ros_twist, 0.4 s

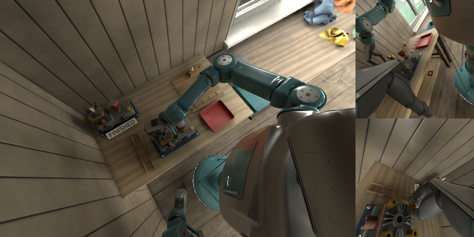R 511 -36 201, 0 0 -100, 90 45 0, 10, tips 10 35 124, 24 56 124, 6 64 125. L 280 183 173, 0 0 -100, -34 94 0, 64, tips 15 7 124, 15 -100 125, 7 -44 75. Base. Camera 303 118 993, 16 -31 -94, -92 -39 -3

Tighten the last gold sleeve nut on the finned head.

right_twist: {linear: {x: 0.001, y: 0.000, z: 0.001}, angular: {x: 0.00, y: 0.00, z: 0.00}}
right_gripper: {position: 0.030}
right_thumb: {thumb_x: 0.008, thumb_y: -0.015, thumb_z: 0.003}
right_index: {index_x: -0.002, index_y: 0.019, index_z: 0.002}
right_middle: {middle_x: 0.003, middle_y: 0.004, middle_z: 0.000}
left_twist: {linear: {x: 0.000, y: 0.000, z: 0.000}, angular: {x: 0.00, y: 0.00, z: 0.00}}
left_gripper: {position: 0.065}
left_thumb: {thumb_x: 0.000, thumb_y: 0.000, thumb_z: 0.000}
left_index: {index_x: 0.000, index_y: 0.000, index_z: 0.000}
left_middle: {middle_x: 0.000, middle_y: 0.000, middle_z: 0.000}
cmd_vel: {linear: {x: 0.000, y: 0.000}, angular: {z: 0.000}}
